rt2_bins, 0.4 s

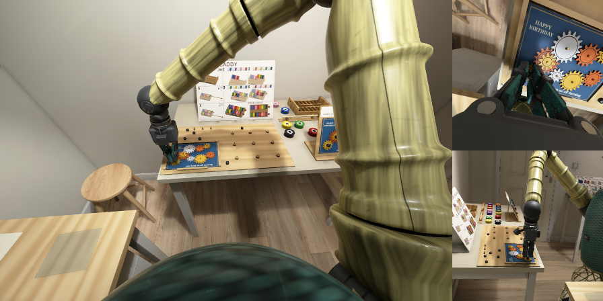R 594 114 849, -1 -1 -100, -10 -100 1, 10. Camera 129 -15 1299, 70 -13 -70, -19 -98 0

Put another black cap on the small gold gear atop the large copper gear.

0 188 128 131 128 128 128 203
